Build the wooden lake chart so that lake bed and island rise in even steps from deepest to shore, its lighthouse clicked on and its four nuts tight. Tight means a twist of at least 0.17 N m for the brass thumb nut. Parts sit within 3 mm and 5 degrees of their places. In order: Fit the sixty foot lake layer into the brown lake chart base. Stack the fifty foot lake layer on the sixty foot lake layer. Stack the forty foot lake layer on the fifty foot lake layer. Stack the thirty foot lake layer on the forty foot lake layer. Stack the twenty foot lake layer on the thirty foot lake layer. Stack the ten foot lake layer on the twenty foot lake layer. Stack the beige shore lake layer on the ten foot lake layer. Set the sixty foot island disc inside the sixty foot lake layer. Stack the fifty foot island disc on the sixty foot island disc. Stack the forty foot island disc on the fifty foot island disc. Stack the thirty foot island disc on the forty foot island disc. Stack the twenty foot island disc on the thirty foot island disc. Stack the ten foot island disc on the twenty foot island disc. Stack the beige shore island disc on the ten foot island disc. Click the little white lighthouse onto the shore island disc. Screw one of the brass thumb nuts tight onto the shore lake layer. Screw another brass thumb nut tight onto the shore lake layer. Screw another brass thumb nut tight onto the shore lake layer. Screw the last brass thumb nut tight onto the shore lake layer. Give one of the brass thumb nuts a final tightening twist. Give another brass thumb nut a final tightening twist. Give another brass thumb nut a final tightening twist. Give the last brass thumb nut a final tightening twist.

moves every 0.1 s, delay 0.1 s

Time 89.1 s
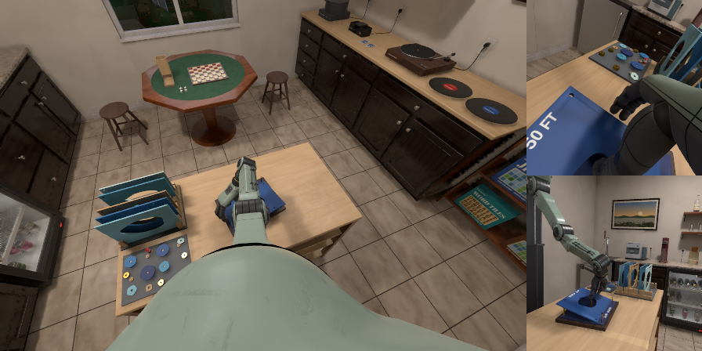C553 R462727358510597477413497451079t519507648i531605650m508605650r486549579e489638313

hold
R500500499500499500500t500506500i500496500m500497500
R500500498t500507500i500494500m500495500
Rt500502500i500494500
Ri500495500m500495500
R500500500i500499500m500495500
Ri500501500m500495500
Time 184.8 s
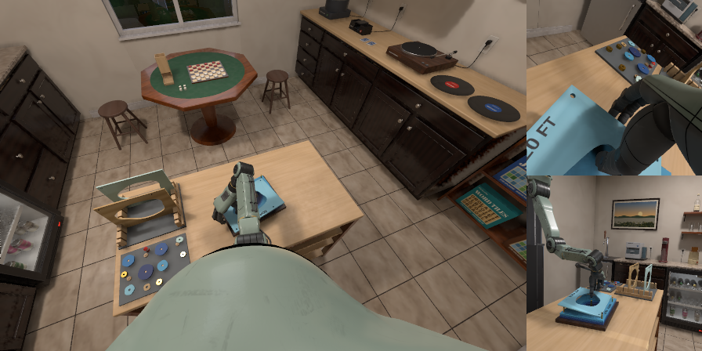C553 R459722352505600494416501446057t520518649i531594650m508595650r487549579e490653292

R500496500495499501500
R500496500496499501500
R500497501497500500500
R500499500498500500500
hold
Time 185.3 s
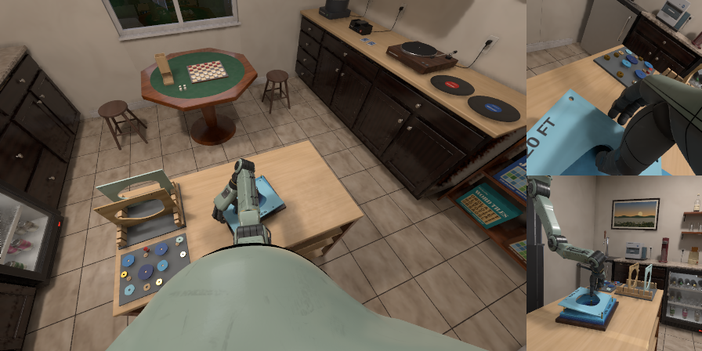C553 R459720352504599486417496445057t520518649i531594650m508594650r487549579e490650297

hold
hold
R498500502498500500500i500496500m500497500
R496500503i500494500m500495500
R497500502499501500500m500495500
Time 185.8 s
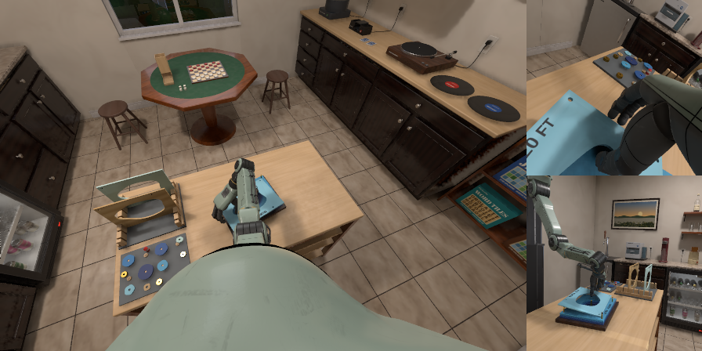C553 R458720353503599484417494445055t520518648i531592650m508593650r487549579e490649299

Ri500494500m500495500
R500500500500500500500t500499500i500494500m500495500
Ri500494500m500495500
Ri500499499m500495500
Rm500495500
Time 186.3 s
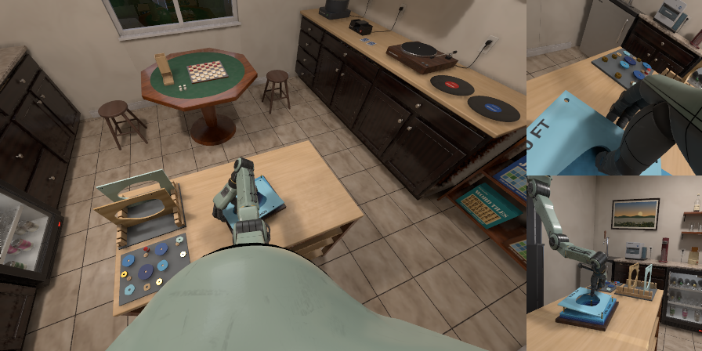C553 R458720353503599484416494446048t520517648i531584650m508585650r487549579e489648300

Rt500501500i500501500m500495500
Rt500508500i500496500m500498499
Rt501520497i499490498m500494497r500500497
Rt503531494i498486496m499489495
Rt504531493i498486496m499486495r500500496
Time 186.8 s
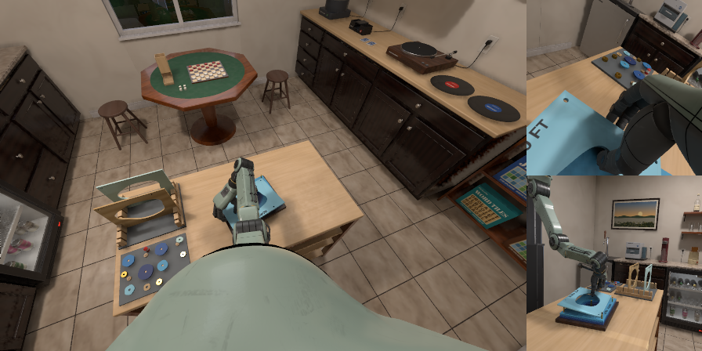C553 R458720353504599484416494445042t518521648i531582650m508582649r487549578e489648300

Rt504531493i498484496m499484495r500500497
Rr500500497
Rr500500497
Rm500486495r500501497
R500498500
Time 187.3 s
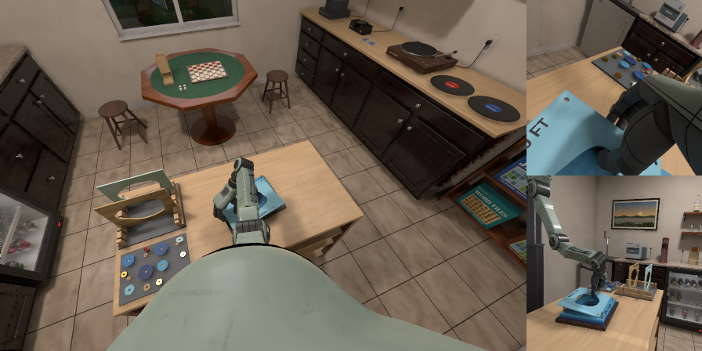C553 R458720353504599484416494445041t519521648i530581650m508580650r487549573e489648300

R500497500501500500500t504529494i499486497m499488496r500501497
R500495500503500500500t503522496i499489498m499490497r500501497
R501493500505501501500r500501497
R502491501507502503500t503523496r500501498
R503490501508502504500i499489497m500491497r500501499
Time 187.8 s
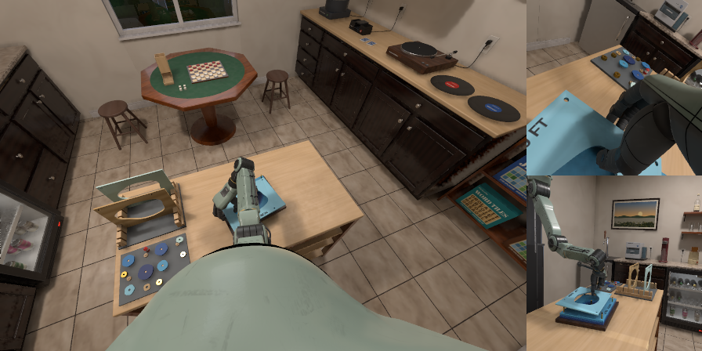C553 R458718353502599489416496446041t520520649i530581650m508580650r487551568e490650297

R503490503507502503500t502525495m500490496
R502491504505502502500t502528494i499487496m500489496
R501493504503501501500t502531493i498486496m499488496
R501496503t502533492i498485496m499487495
hold
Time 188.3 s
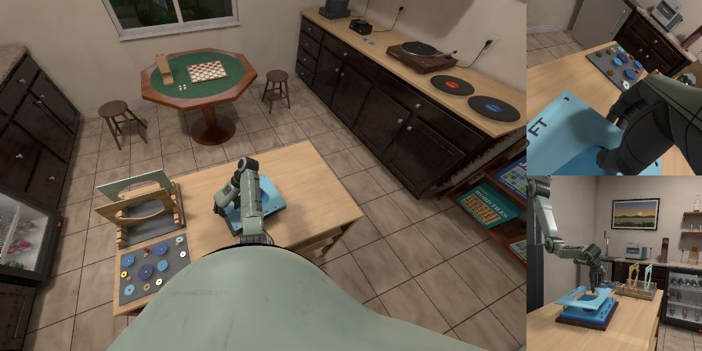C553 R459713355497600499415496448041t520520649i530581650m508580649r487551568e492654291

R500499501
hold
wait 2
R500499500500500498500
hold
R499499501500500498500
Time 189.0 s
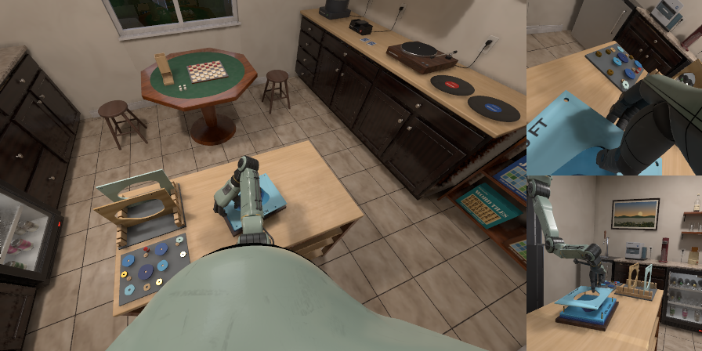C553 R459713356497600498415497448040t520521649i530581650m508580649r487551568e492653292

R496499505499503498500
R494499510499508498500
R493499516500516498500
R492500522500522499500
R494499526501526500500
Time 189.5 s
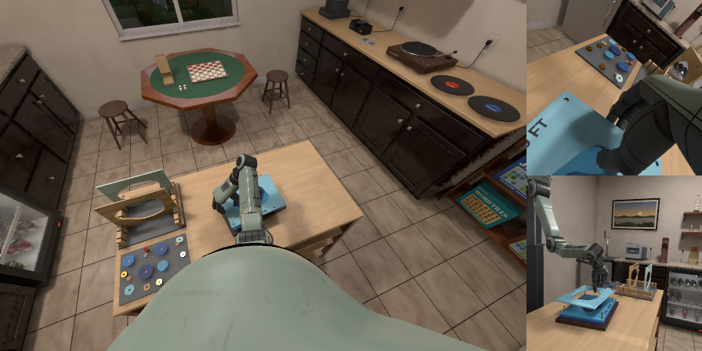C553 R457713360500600497409499460040t519521649i530581650m508580649r487551568e492652294

R496499529501528500500
R498500529501529500500
R501499530501529499500
R505499529501529499500
R508499529502530500500
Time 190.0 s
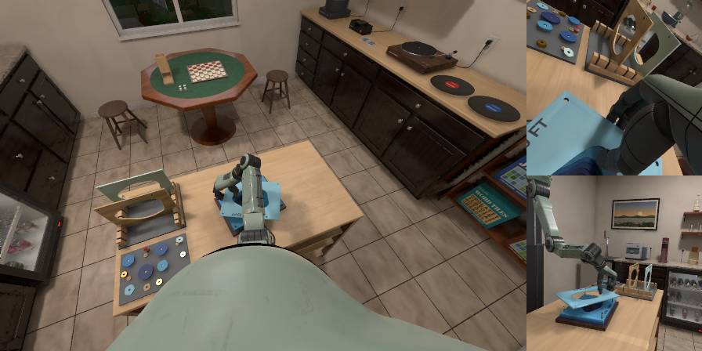C553 R455713376499600496401499511040t519521649i530581650m508580649r487551568e493652294

R511500528502530500500
R514499527501529499500
R518499525501529499500
R520500523501529499500
R522500520501529499500m500488496
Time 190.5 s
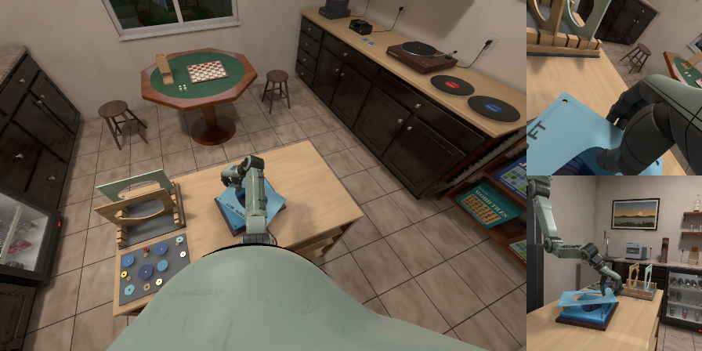C553 R462713391497600498421499561040t519521649i530580650m508580649r487551568e495654291

R524499518501529499500
R527499515501530499500
R528500512500530499500
R529500508500529499500
R530499506501529499500
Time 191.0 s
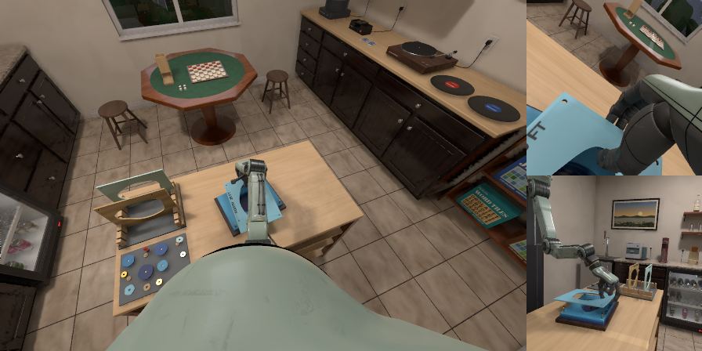C553 R475713400497600500466499594040t519521649i530580650m509580649r487551568e495656287

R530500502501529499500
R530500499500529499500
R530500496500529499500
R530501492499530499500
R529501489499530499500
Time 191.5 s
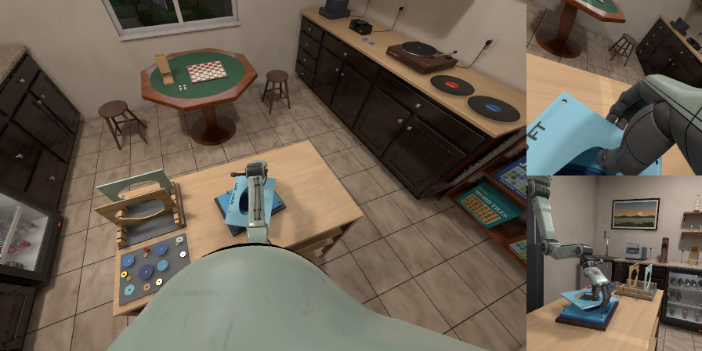C553 R491713401497600503520498598040t519521649i530580650m509580650r487551568e495658283

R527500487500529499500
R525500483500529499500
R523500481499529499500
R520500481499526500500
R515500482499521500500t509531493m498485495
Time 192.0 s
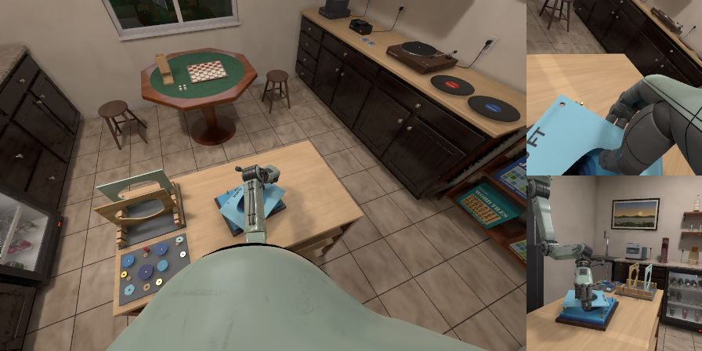C553 R506713394499600504568497573040t515522648i531580650m509582650r487551568e494659280

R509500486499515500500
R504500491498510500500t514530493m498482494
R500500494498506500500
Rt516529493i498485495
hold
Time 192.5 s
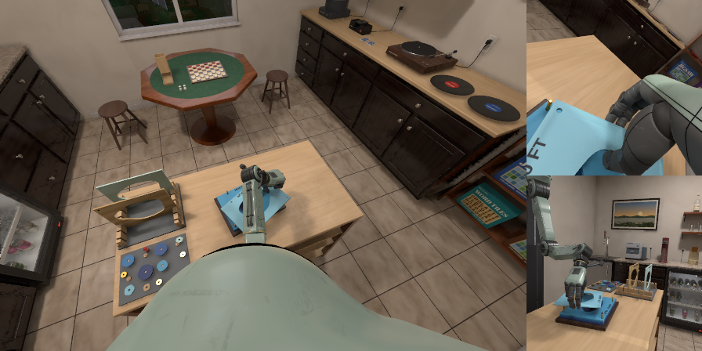C553 R511713388500600505583497556040t511523648i531581650m508585651r487551568e494659279

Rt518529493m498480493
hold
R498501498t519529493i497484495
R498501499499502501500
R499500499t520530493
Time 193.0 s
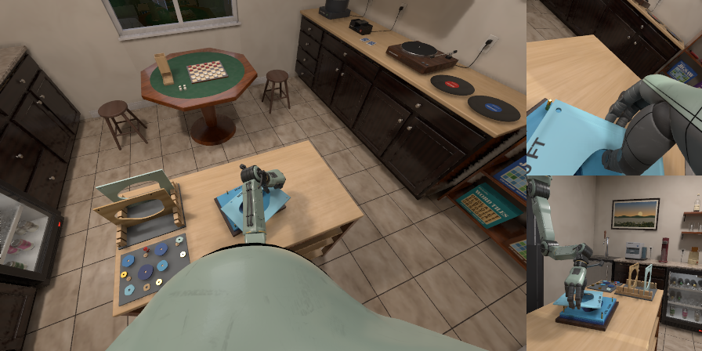C553 R511714388501600504583497556040t513523648i531581650m508585651r487551568e494659279

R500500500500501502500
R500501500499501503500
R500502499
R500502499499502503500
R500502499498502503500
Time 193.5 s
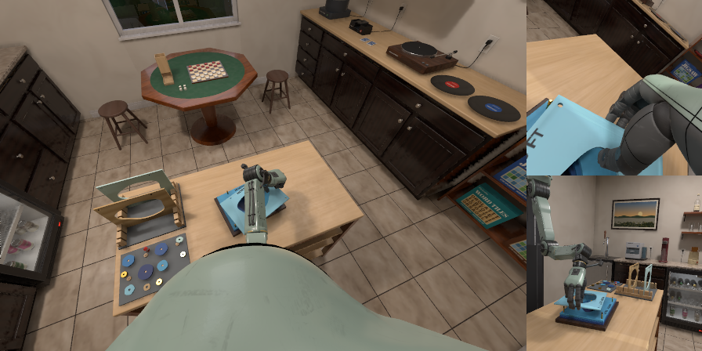C553 R512714389498600504582499557040t518522649i531581650m507583650r487551568e495659279

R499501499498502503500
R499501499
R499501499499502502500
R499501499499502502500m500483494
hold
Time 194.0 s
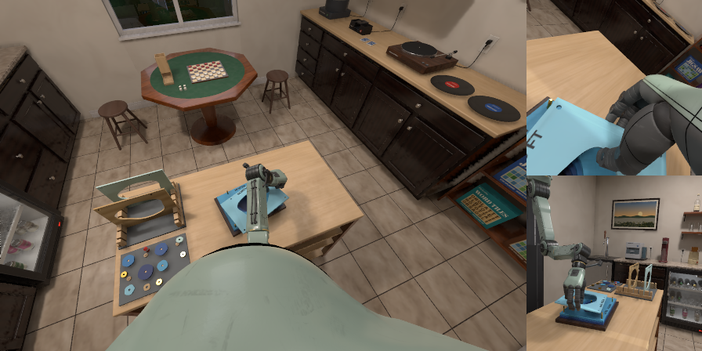C553 R512715389495600502582503557040t521522649i531581650m507582650r487551568e495659280

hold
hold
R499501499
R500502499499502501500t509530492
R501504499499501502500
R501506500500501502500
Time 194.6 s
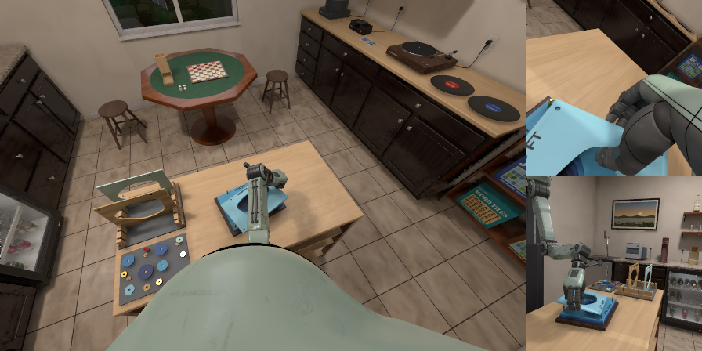C553 R512715389493600501582505557039t522523649i531581650m508582650r487551568e496658281

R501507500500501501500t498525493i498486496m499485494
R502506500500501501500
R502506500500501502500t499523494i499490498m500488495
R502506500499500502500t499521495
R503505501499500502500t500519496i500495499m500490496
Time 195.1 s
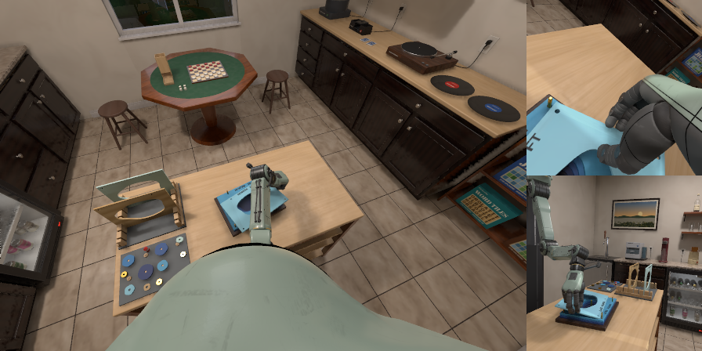C553 R513718389489599501582509557030t522528648i530574648m507580650r487551568e497658282

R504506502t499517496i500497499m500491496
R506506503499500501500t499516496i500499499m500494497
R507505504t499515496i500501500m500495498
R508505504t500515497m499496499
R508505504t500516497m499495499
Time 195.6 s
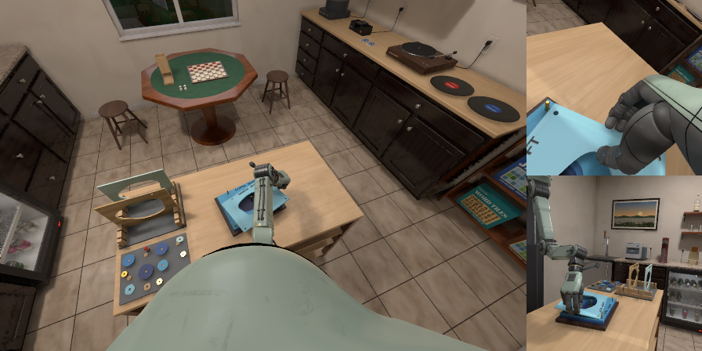C553 R515719391486599501582511557030t521525648i530571647m508578648r487551568e499657284

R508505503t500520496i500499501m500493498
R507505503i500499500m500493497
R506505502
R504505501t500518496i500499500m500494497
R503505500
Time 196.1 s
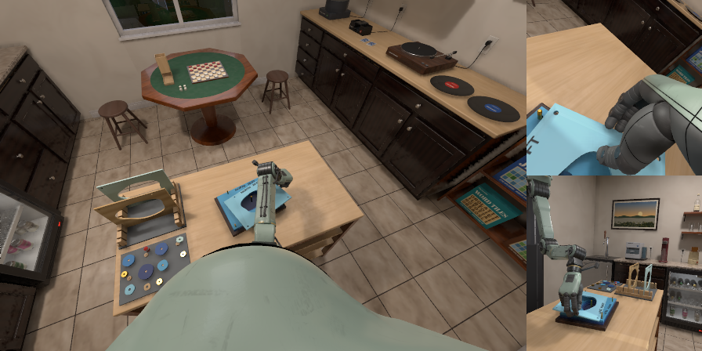C553 R518719394486599501582511557030t521525649i530571647m508577649r487551568e499656287

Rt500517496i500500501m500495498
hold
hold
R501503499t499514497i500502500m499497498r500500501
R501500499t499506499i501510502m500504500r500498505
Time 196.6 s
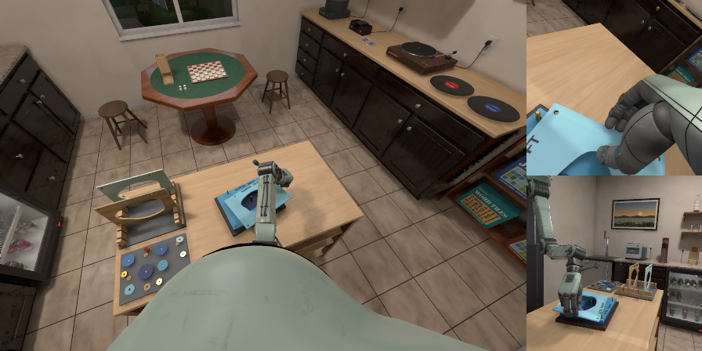C553 R519719394486599501582512557030t522525648i530571648m508578649r487551568e500656287

R500497500498499498500t498496500i501519502m500512501r500499506
R498495500498499496500t498491501i501520502m500513501r500497509
R496496500498498494500t498489501i500515501m500511501r500499508
R494497501497498492500t499494500i500506500
R494498502497498491500t500499500i500501500
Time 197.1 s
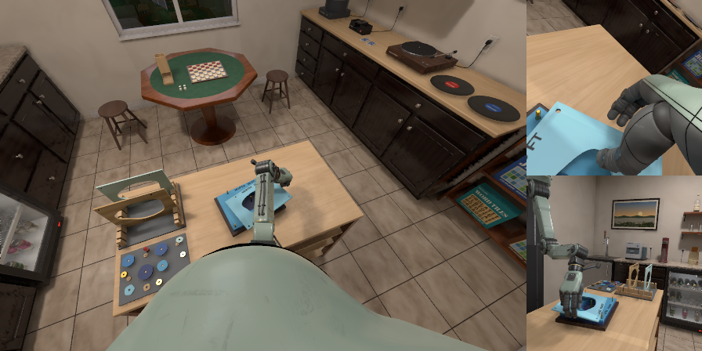C553 R518717393491600498581508558054t520520649i531593650m508592650r487548577e498656287

R494499502497498491500
R494500501496498491500
R494499501497497491500
R495499501498498493500
R497499500498499495500
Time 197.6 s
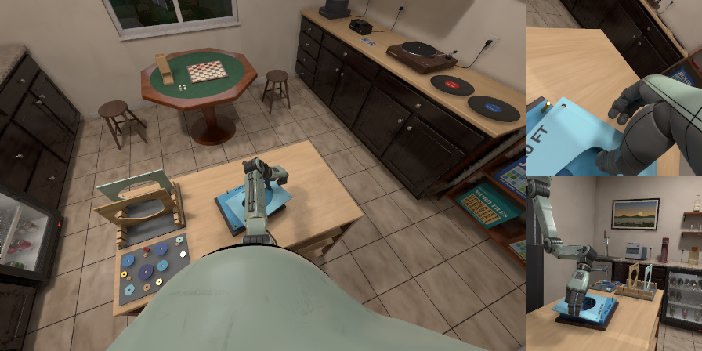C553 R516717394509599492579498561056t519519649i531594650m508594650r487549580e494654291

R499500500499499497500
hold
hold
R500500500
hold
R501501500
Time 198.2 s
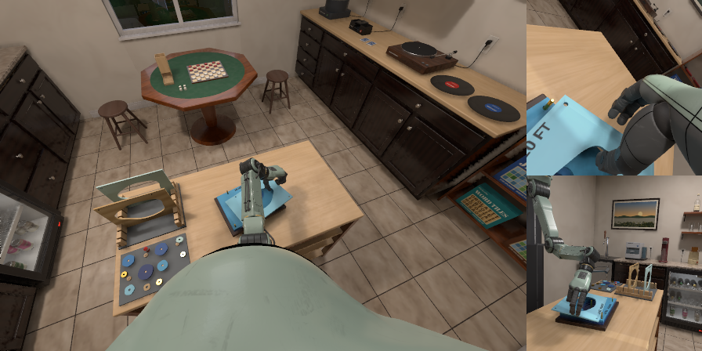C553 R515716394514599490578495562056t519519649i531594650m508594650r487549580e493653292

R502502500
R503504500
R503506500
R502507499
R501507499
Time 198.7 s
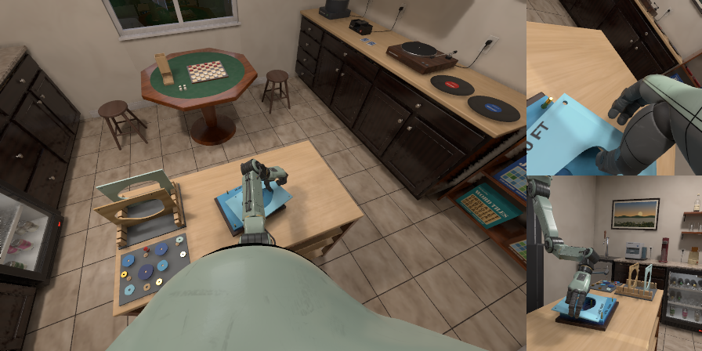C553 R516719394514599490578495562056t519519649i531594650m508594650r487549580e493653292

R501506499
R501504499
hold
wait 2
R500500501t500504500i500497500m500496500
R500500501499499500500t500506500i500495500m500495500
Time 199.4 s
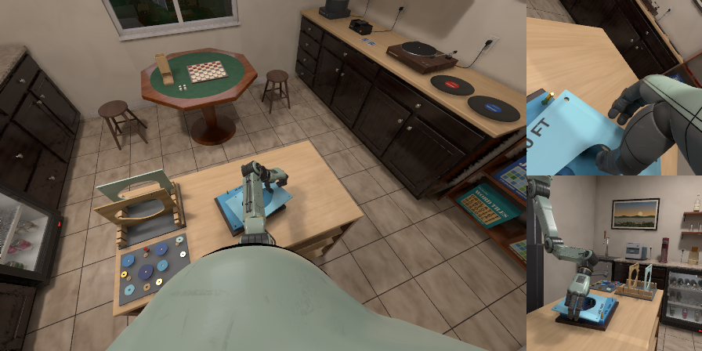C553 R517721394514599490578495562056t519519649i531594650m508594650r487549580e493653292

Ri500495500m500495500
R500500500500500500500t500499500i500495500m500495500
Ri500495500m500495500
Ri500495500m500495500
Ri500495500m500501500
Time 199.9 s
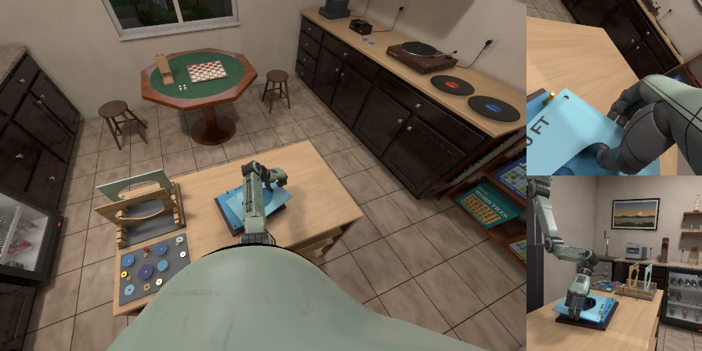C553 R517721394514599490578496562046t519521649i531587650m508587650r487549580e493653292

Ri500498500m500502500
Rt501514498i500495499m500494498r500500498
Rt502527494i499490497m499487496r500500496
Rt503535491i498485496m499483495
Ri498484496m499485495r500500496
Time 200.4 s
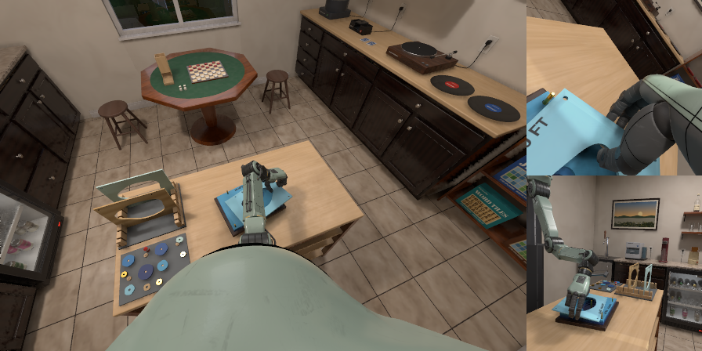C553 R517721394514599490578496562041t520523648i531584650m508584649r487549577e494653292

Rt503533491i498483496m500484495r500500497
Rr500500497
Rr500501497
hold
Rr500501497
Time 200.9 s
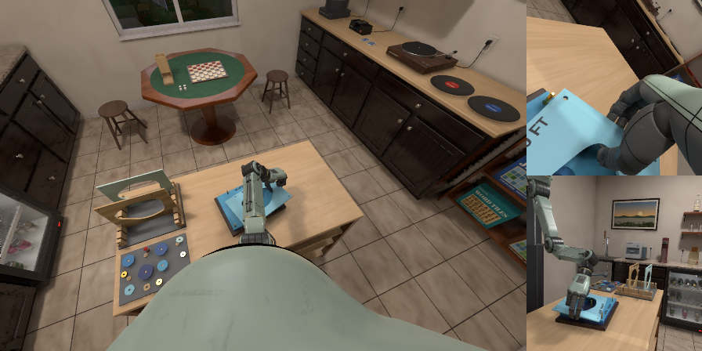C553 R517721394514599490578496562040t520524648i531583650m509583650r487549572e493653292

hold
Rr500501497
R500499500
R500498500499500500500
R500496500499500501500
R500494501499500502500
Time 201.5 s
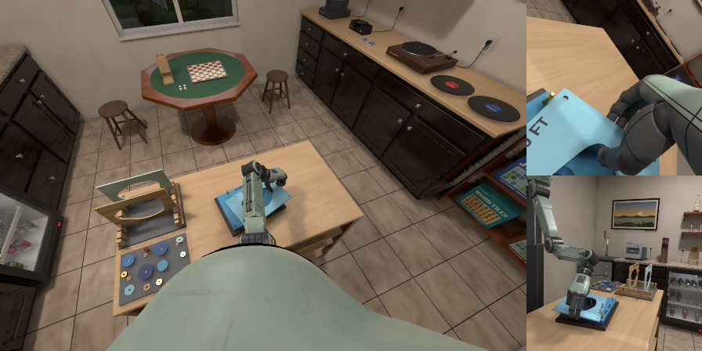C553 R517721394514598489578496562040t520524649i531583650m509583650r487551568e493653292

R501492500500501503500
R501490498502501503500
R502489498503500504500
R502490498504500505500
R502490498504500505500
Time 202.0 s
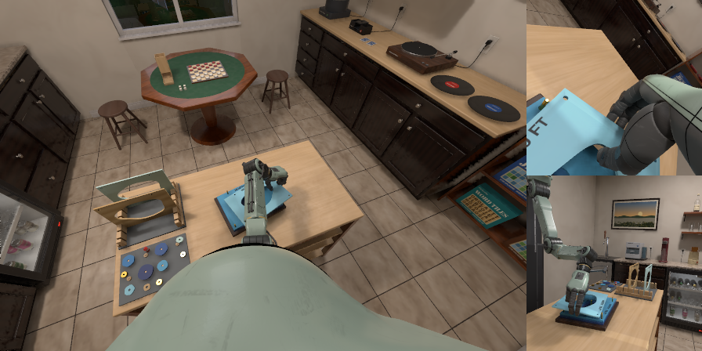C553 R517716393509599492578498562040t520523649i530583650m509583649r487551568e495654290

R501491497504500504500
R501492499503500503500
R501496499502500502500
hold
R500499500
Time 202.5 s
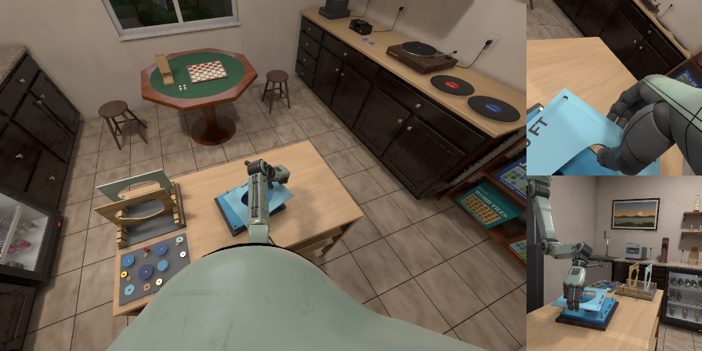C553 R517712393503600499579498562040t520523649i530583650m509583649r487551568e496657285

R500499500499500501500
hold
hold
R497499500
R495500500500502501500
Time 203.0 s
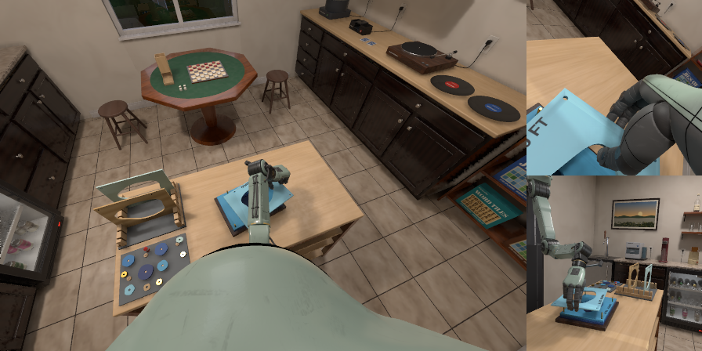C553 R517712393502600499579499562040t520523649i530583650m509583649r487551568e496657285

R493501499500503501500
R491501498500504500500t501534491r500501499
R490500498500504500500
R489500498500504501500
R489501498500504501500
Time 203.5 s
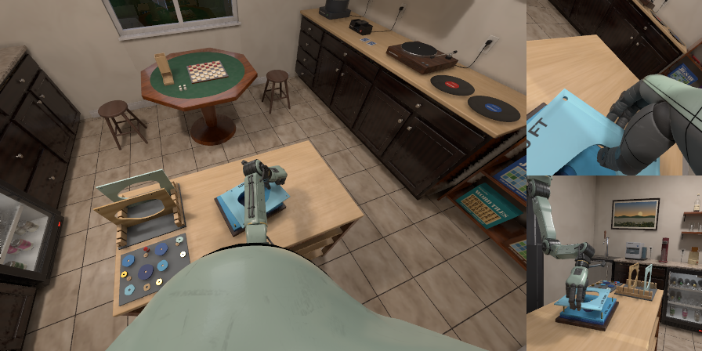C553 R513713392502600499582498557040t519523649i530583650m509583649r487552567e494656285

R490501498500504501500
R491502499500504501500
R492503499500503500500
R495505499
R498506499500501501500
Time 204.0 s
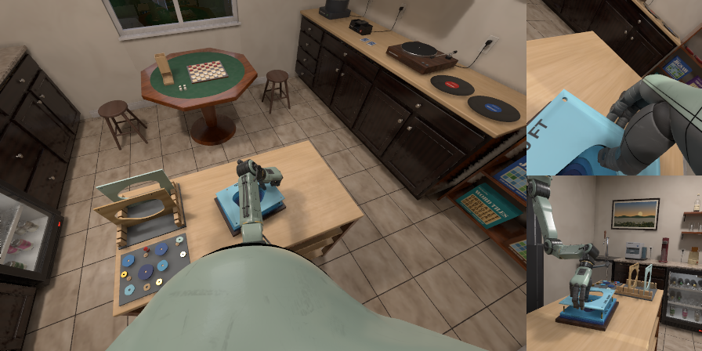C553 R508714391502600500586498551040t519523649i530583650m509583649r487552567e492656286

R500505500
R500504500
Rt504534491
hold
hold
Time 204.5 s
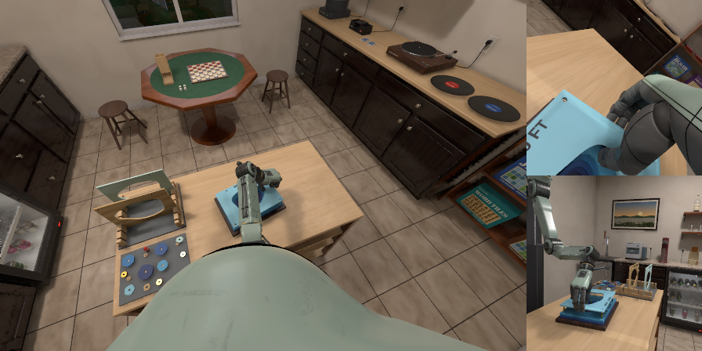C553 R507717391502600500586498551040t519523649i530583650m509583649r487552567e492656286

hold
R501500500
R501501500500501500500
R500502500500502500500
R499503500
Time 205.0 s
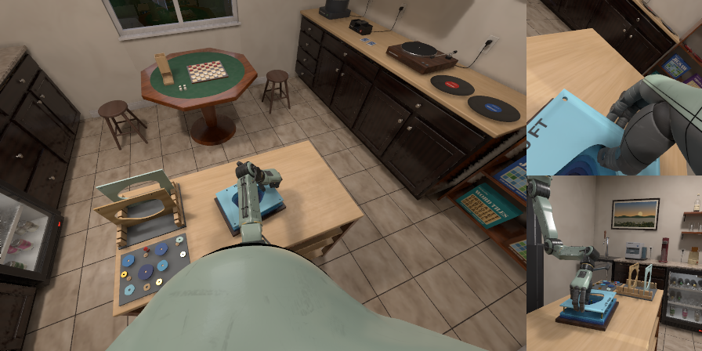C553 R508717391502600501587498550040t519523649i530583650m509583649r487552567e492656287

R500504500500501501500
R500504500
R500503500
hold
hold
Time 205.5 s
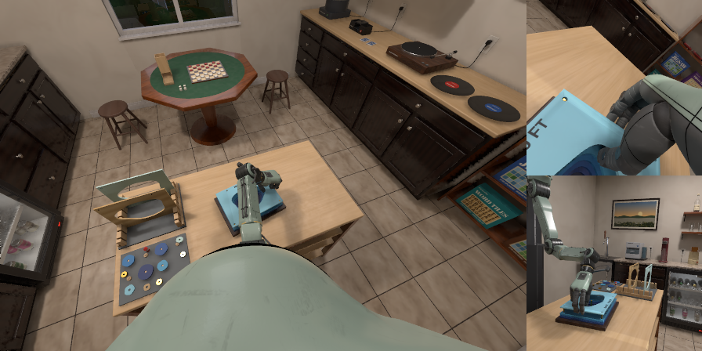C553 R507719391502600501587498549040t519523649i531583650m509583649r487552567e492656287

hold
R500502500
R500504500
R500506500500499500500
R500506500500499499500
R500505499500500499500
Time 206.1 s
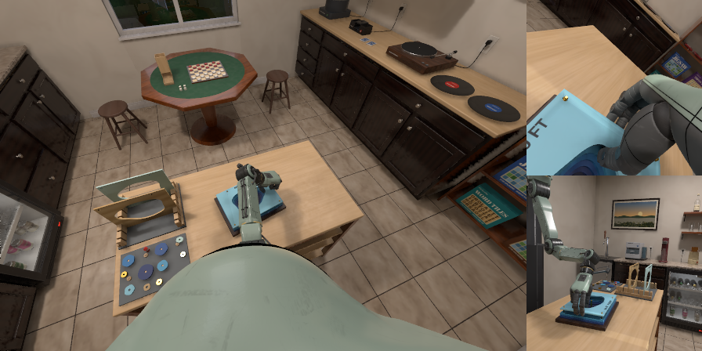C553 R508722391503600501587497549040t519523649i531583650m509583649r487552567e492656287

R500503499501500499500
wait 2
R500501500
hold
Rt503526494i499488497m499488496
Rt501509499i500496499m500496499
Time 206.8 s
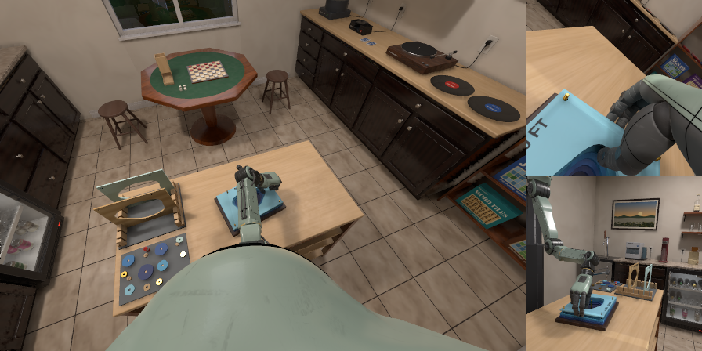C553 R508723392504600502587496549040t519523649i531583650m509583649r487552567e491656287

Rt500499500i500501500m500501500
hold
Ri500501500m500501500
Rt500499500
Rt500497500i500503500m500502500
R500498500t500494500i499507500m500507500r500498503
R500495500t500496500m500507500r500497507
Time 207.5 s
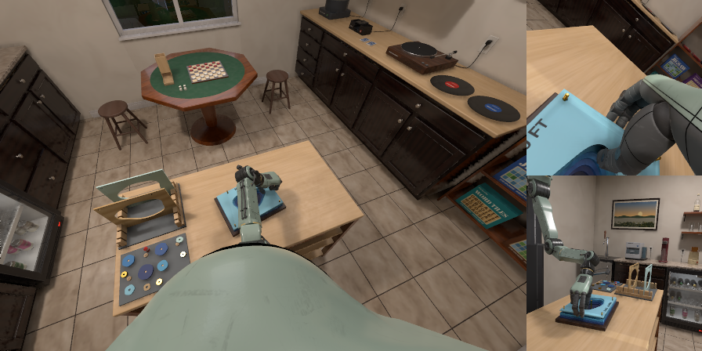C553 R508723391504600502587496549046t519521649i531586650m509586650r487552567e491656287

R500486500t501500500i500504500m500504500r500497509
R500479500t500503500r500499507
R500480500i501500500r500500505
R500485500t500502500r500500503
R500492500r500500502
